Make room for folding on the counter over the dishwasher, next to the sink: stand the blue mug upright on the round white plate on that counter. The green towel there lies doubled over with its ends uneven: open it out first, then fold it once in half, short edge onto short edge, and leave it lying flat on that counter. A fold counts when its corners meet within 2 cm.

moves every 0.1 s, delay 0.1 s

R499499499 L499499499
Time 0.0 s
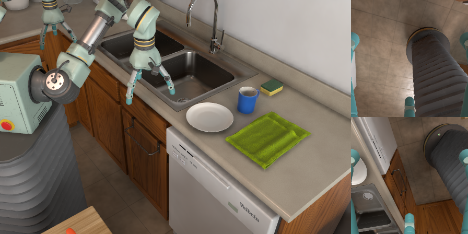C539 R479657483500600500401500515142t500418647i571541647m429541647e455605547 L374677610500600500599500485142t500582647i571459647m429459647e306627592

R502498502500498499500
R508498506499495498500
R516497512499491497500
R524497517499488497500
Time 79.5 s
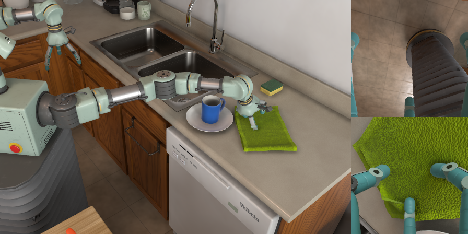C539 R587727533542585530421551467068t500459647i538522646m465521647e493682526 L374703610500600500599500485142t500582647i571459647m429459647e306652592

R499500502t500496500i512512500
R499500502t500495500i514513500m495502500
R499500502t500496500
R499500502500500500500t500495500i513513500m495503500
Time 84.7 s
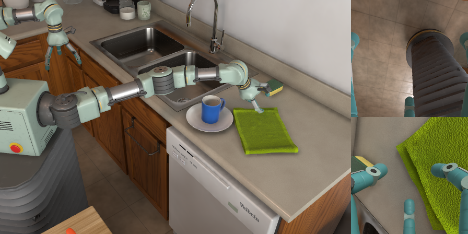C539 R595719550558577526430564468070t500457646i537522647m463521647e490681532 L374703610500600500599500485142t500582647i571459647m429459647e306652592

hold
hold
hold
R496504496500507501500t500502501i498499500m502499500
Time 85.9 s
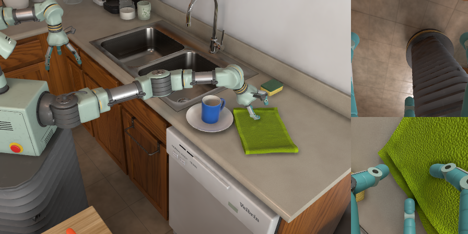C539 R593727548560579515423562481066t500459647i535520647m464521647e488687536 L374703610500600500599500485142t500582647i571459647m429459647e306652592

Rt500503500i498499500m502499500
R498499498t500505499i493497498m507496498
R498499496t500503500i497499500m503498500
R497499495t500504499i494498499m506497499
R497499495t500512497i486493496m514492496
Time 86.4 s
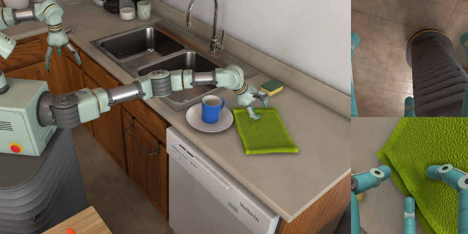C539 R593728547560579515423561481057t500463646i531517646m468518646e488687536 L374703610500600500599500485142t500582647i571459647m429459647e306652592

R497499495t500504501i498499501m503498501
R497500495t500505500i493496499m507496499
R497499495t500499502i503502503m498501502
R497499495t500504499i495497499m506497498
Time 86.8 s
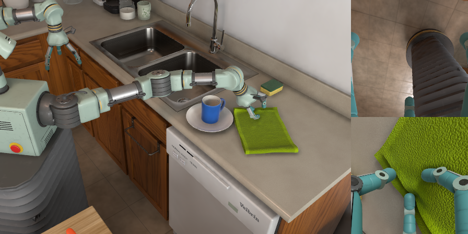C539 R593728546560579515423561481040t500470646i523513645m477514645e487687537 L374703610500600500599500485142t500582647i571459647m429459647e306652592

R497499495t500512496i486492494m515491494
R498499495t500504501i498499501m502499501
R498500495
R498499495t500500501i500500502m500500502
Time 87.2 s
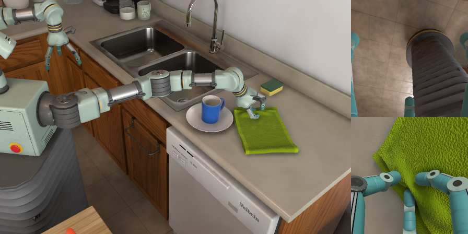C539 R593729545560579515423561481025t500477645i517510644m483510644e487688537 L374703610500600500599500485142t500582647i571459647m429459647e306652592

R497499494t500502500i500500501m499500501
R497499495t500506498i495497498m506497498
R497500495t500513495i486492493m515492493
R498500495t500503501i498499501m502499501
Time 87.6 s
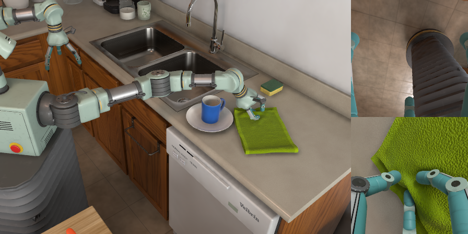C539 R592729543560579515423561481021t500480645i515508644m484509645e487688538 L374703610500600500599500485142t500582647i571459647m429459647e306652592

R498499495t500500502m499501503
R498499495t500499503i502502504m498501503
R497499494t500503501i499500502m501499501
R497500495t500504500i497499501m504498500
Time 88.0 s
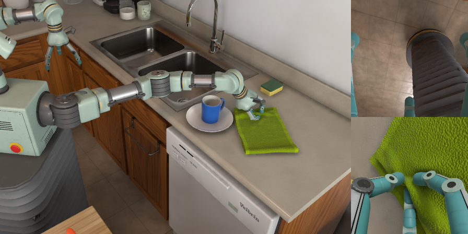C539 R592729542560579515423561481015t500484646i513507646m487508646e487688538 L374703610500600500599500485142t500582647i571459647m429459647e306652592

R497500496t500505500i497499500m504498500
R497500497t500509496i489494494m511494494
Rt500518490i477488484m523487484
R497499498t500524484i469484475m531483474
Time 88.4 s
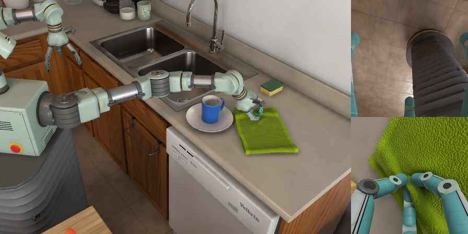C539 R592730541560579515423561481005t500490645i509504645m490505646e486689538 L374703610500600500599500485142t500582647i571459647m429459647e306652592

Ri471485476
Rm529484476
hold
hold
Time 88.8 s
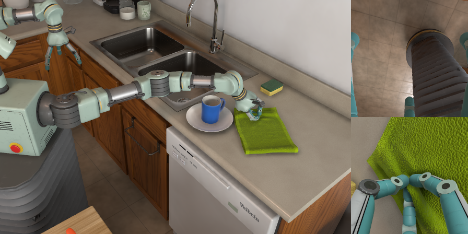C539 R592730541560579515423561481003t500491645i508503645m491505645e486689539 L374703610500600500599500485142t500582647i571459647m429459647e306652592

hold
R499493499
R500488499
R500483500
R500481500
R500481501
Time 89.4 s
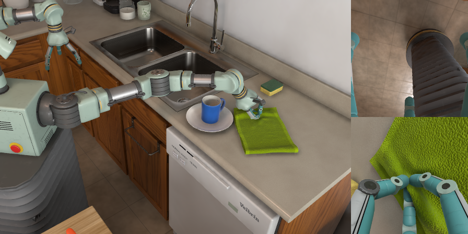C539 R592727541560579515423561481003t500491645i508503645m491505645e487686538 L374703610500600500599500485142t500582647i571459647m429459647e306652592

R501481500
R501482501
R500483500
R499487500
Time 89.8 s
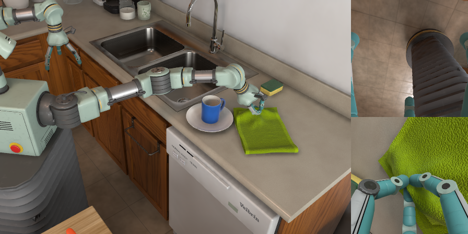C539 R593722542560579515423561481003t500491645i508503645m491505645e488683536 L374703610500600500599500485142t500582647i571459647m429459647e306652592

hold
hold
hold
hold
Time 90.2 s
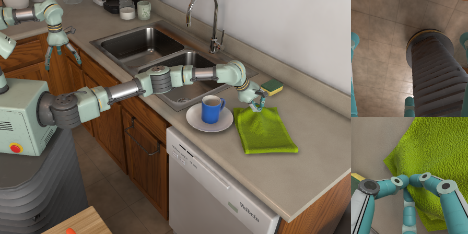C539 R593719542560579515423561481003t500491645i508503645m491505645e488682536 L374703610500600500599500485142t500582647i571459647m429459647e306652592

hold
R499498502
R499497506
R500497508
R500496510
R500496510
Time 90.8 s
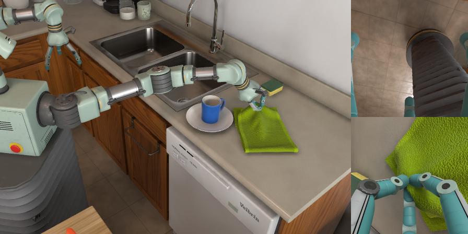C539 R594719544560579515423561481003t500491645i508503645m491505645e488682535 L374703610500600500599500485142t500582647i571459647m429459647e306652592

R499496509
R498497506
hold
hold
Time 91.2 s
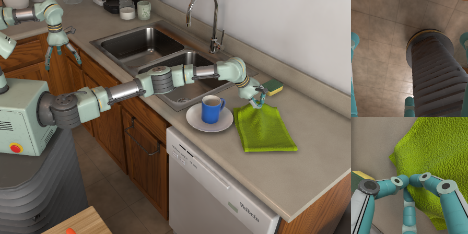C539 R594719547560579515423561481003t500491645i508503645m491505645e489681534 L374703610500600500599500485142t500582647i571459647m429459647e306652592

R498498499
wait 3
R498503498
R498508498
R498513499
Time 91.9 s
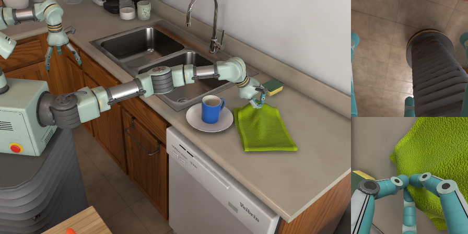C539 R594719547560579515423561481003t500491645i508503645m491505645e489682534 L374703610500600500599500485142t500582647i571459647m429459647e306652592

R497515499
R497515499
R497515499
R497514499
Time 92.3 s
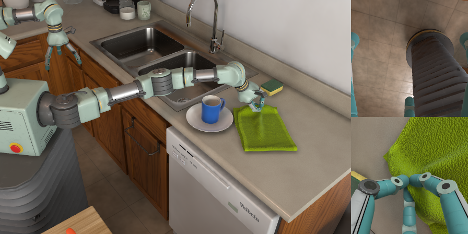C539 R594725547560579515423561481003t500491645i508503645m491505645e489686535 L374703610500600500599500485142t500582647i571459647m429459647e306652592

R498512499
R498508499
Rt500522486
R498499500t500516490i478489484m522488484
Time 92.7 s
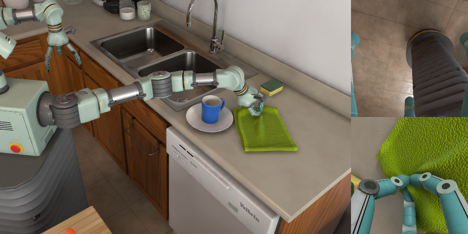C539 R594729547560579515423561481003t500491645i508503645m491505645e488688535 L374703610500600500599500485142t500582647i571459647m429459647e306652592

R498497501t500503498i494498496m507496496
R498496502t500492501i506505501m495503501
R498496502t500492502i507505502m494504502
R498496502t500488502i510508502m490506501
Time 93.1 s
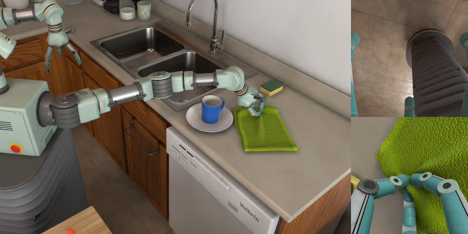C539 R594729548560579515423561481010t500486645i511505645m489506646e489687535 L374703610500600500599500485142t500582647i571459647m429459647e306652592

R498497502t500495501i507505501m494504501
R498497502t500495500i506504500m494504500
R498497502i505503500m497502500
R499496503t500495500i507505501m496502500
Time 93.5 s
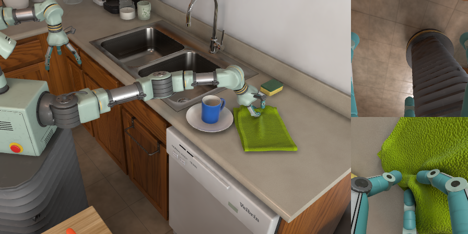C539 R594729549560579515423561481028t500478647i519511646m480511647e489687534 L374703610500600500599500485142t500582647i571459647m429459647e306652592

R499496503
R498496502t500495500i508505500m496503500
R498497502m497502500
R498497502t500495500i508505500m495503500
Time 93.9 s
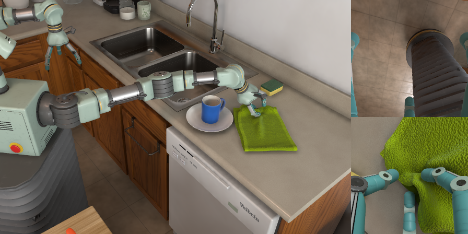C539 R595728550560579515423561481040t500472647i526515646m477514647e489686533 L374703610500600500599500485142t500582647i571459647m429459647e306652592

R498497502t500496500
R497496502t500495500i507505500m495503500
R496496502t500496500i506504500m496502500
R496497502t500495500i506504500m495503500
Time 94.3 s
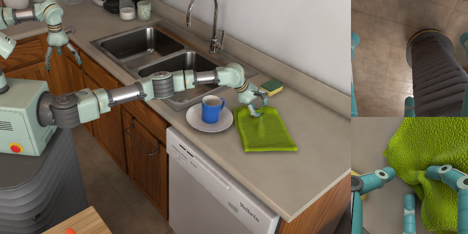C539 R595727551560579515423561481053t500467647i533519646m471517647e490686533 L374703610500600500599500485142t500582647i571459647m429459647e306652592

R496497502t500495500i505504500m496502500
R496497502t500495500i505504500m496502500
R496496501t500496500i505504500m496502500
R496497501t500496500i505504500m496502500
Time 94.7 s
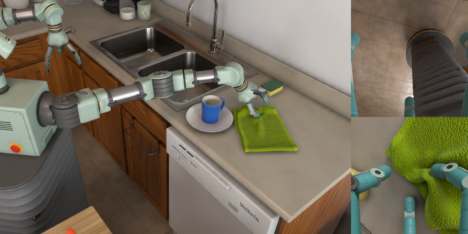C539 R594727553560579515423561481065t500461647i538522646m467519647e489686533 L374703610500600500599500485142t500582647i571459647m429459647e306652592

R496497501t500496500i505503500m496503500
R496497502t500495500i505503500m496503500
R496496501i503502500
hold
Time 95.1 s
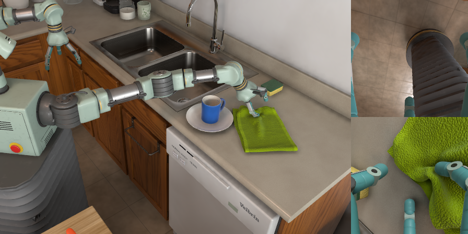C539 R594727554560579515423561481076t500456647i543524646m462522647e489686534 L374703610500600500599500485142t500582647i571459647m429459647e306652592

R497497499i500501501
R497498499i499500501
Ri498500501
Ri497500500
Ri497499500
R497497499
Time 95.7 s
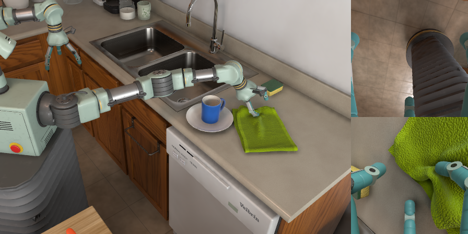C539 R594726554560579515423561481076t500454647i541524647m461523647e489685534 L374703610500600500599500485142t500582647i571459647m429459647e306652592

R497491498i498499500
R496484498i498499500
R496475498i499499500
R495470498
R493467499
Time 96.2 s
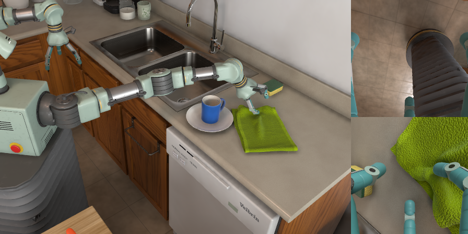C539 R593722554560579515423561481075t500454647i539523647m461523647e489682535 L374703610500600500599500485142t500582647i571459647m429459647e306652592

R492466498
R492469499
R493474498
R494483498
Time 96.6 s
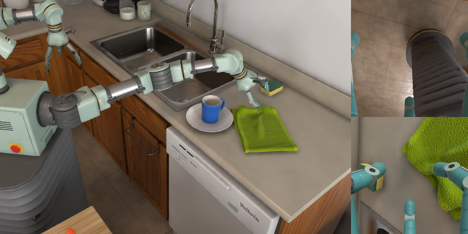C539 R592712554560579515423561481075t500454647i539523647m461523647e488677536 L374703610500600500599500485142t500582647i571459647m429459647e306652592

hold
hold
hold
hold
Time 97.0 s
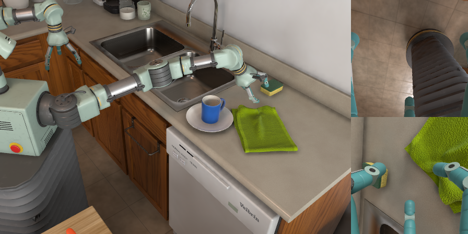C539 R591709554560579515423561481075t500454647i539523647m461523647e487676536 L374703610500600500599500485142t500582647i571459647m429459647e306652592

R499506496501500498500t500505500i496497500m504497500
R500515492
R501526488501500496500t500505500i496497500m504497500
R502531487501500496500t500503499i496498499m504498499
R501530488t500511497i486492496m514492496
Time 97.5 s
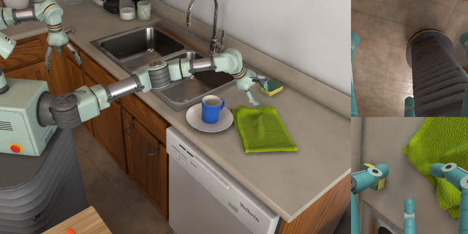C539 R592714552562577516425564482065t500460647i535520647m465520647e486681540 L374703610500600500599500485142t500582647i571459647m429459647e306652592

R500525491501500498500t500504499i495497499m505497499
R499519494t500510498i488493497m512493497
R499516496500500499500t500496502i506504502m494503502
R498513497m493504502
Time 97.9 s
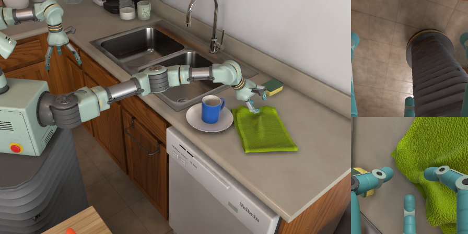C539 R593723549563575516427566482043t500469645i525514644m476514644e485686541 L374703610500600500599500485142t500582647i571459647m429459647e306652592

R498512498i508505502
hold
R498503499t500501500i499500500m501500500
R498500498t500505499i494497499m507496499
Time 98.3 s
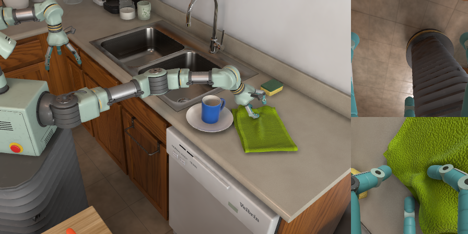C539 R593727549564575516427566482059t500463647i532519646m468519647e485688542 L374703610500600500599500485142t500582647i571459647m429459647e306652592

R498500496t500504500i497499500m503498500
R498500495t500506499i494497499m506496499
R498500495t500513496i485492495m514492495
R498499495t500501500i499499500m502499500
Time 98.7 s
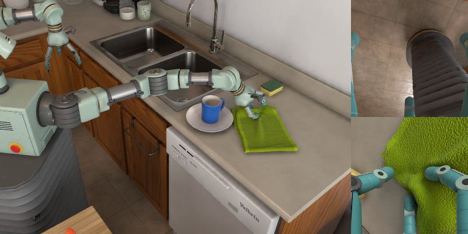C539 R592728548564575516427566482046t500469646i527515646m474515646e484689542 L374703610500600500599500485142t500582647i571459647m429459647e306652592

R497499495t500506499i492496498m508495498
R497499495t500499502i503501503m497502503
R497499495t500503500i497498500m504498500
R498499495t500511496i487492494m514492494
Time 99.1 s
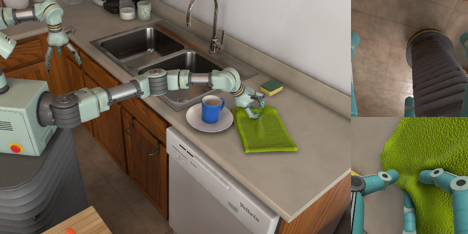C539 R592728547564575516427566482033t500474646i521512645m479512646e484689542 L374703610500600500599500485142t500582647i571459647m429459647e306652592

R498499495t500503501i498499501m502499501
R498500495t500500502
R498500495t500500501i500500502m501499501
R497499495t500512495i486492493m515491492
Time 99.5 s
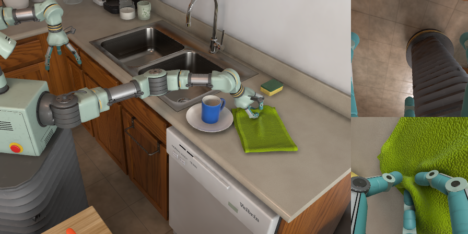C539 R592729546564575516427566482025t500478646i517510645m483510646e484689542 L374703610500600500599500485142t500582647i571459647m429459647e306652592

R497499495t500504501i498499502m502499501
R498499495i501501503
R498500495t500499502i501501503m494504503
R498500495t500502499i498499499m502499499
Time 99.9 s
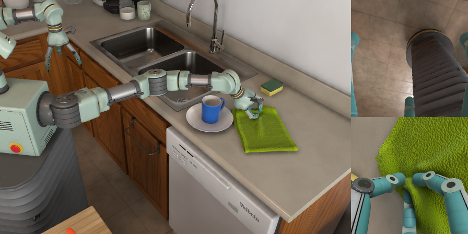C539 R592729545564575516427566482015t500483647i513507646m487507646e484690542 L374703610500600500599500485142t500582647i571459647m429459647e306652592

R498500495t500513494i485492491m516491491
R497499496t500521489i476486482m527485482
R497499497t500521487i474486479m528484478
R497499497
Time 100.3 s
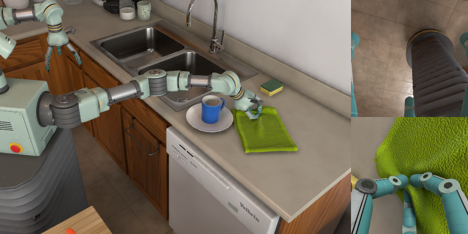C539 R592730543564575516427566482004t500490644i508503643m491505644e484690543 L374703610500600500599500485142t500582647i571459647m429459647e306652592

R497499498t500519488
Ri475487480
hold
hold
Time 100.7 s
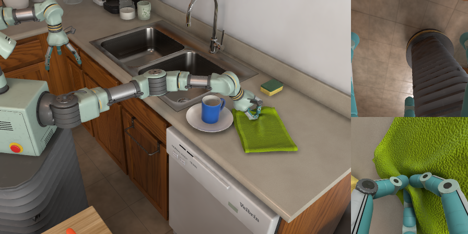C539 R591730543564575516427566482003t500490644i508503643m491505644e484690543 L374703610500600500599500485142t500582647i571459647m429459647e306652592

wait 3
R498499499
hold
hold
R499499501
R499499506
R500499511
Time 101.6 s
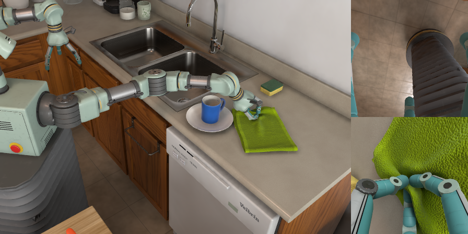C539 R591730544564575516427566482003t500490644i508503643m491505644e484690543 L374703610500600500599500485142t500582647i571459647m429459647e306652592

R500499516
R500499518
R500499520
R500499519
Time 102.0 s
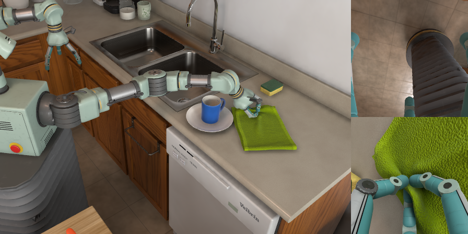C539 R592730549564575516427566482003t500490644i508503643m491505644e484691543 L374703610500600500599500485142t500582647i571459647m429459647e306652592

R500499517
R500499513
hold
hold
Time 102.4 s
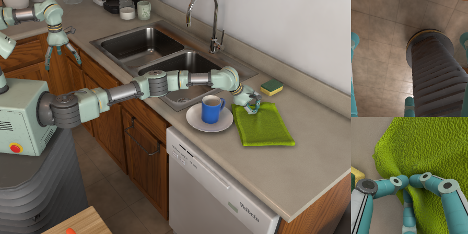C539 R592731554564575516427566482003t500490644i508503643m491505644e484690542 L374703610500600500599500485142t500582647i571459647m429459647e306652592

hold
hold
R498493497
R498487495
R498482493
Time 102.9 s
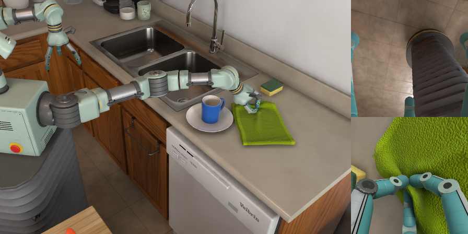C539 R593730555564575516427566482003t500490644i508503643m491505644e484690542 L374703610500600500599500485142t500582647i571459647m429459647e306652592

R498479491
R498478491
R498478491
R499479491
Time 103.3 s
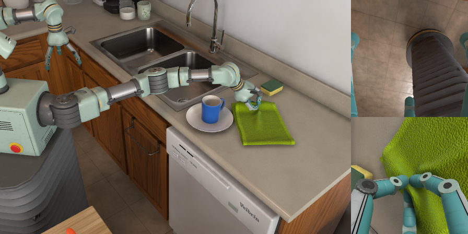C539 R592723552564575516427566482003t500490644i508503643m491505644e485686542 L374703610500600500599500485142t500582647i571459647m429459647e306652592

R499481492
R499486494
R498492496
hold
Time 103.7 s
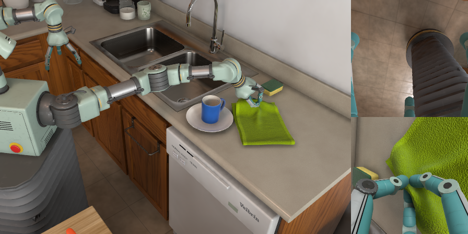C539 R593719550564575516427566482003t500490644i508503643m491505644e485684541 L374703610500600500599500485142t500582647i571459647m429459647e306652592

hold
hold
R498495491
R499491481
R500487469501501500500
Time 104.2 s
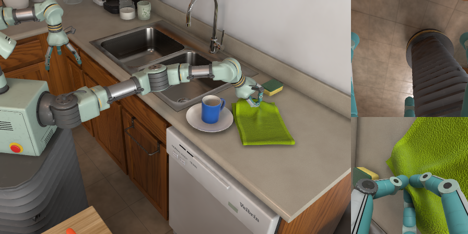C539 R592719549564575516427566482003t500490644i508503643m491505644e485683541 L374703610500600500599500485142t500582647i571459647m429459647e306652592

R500484460
R500484452500502501500
R500484446
R500488441499502501500
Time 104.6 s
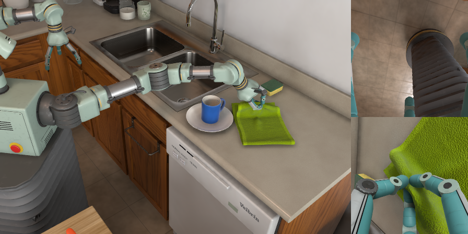C539 R593714537564576516426566483003t500490644i508503643m491505644e487679538 L374703610500600500599500485142t500582647i571459647m429459647e306652592

R500490438500503501500
R500494436500503501500
R499495435500503501500
R499497434500503501500
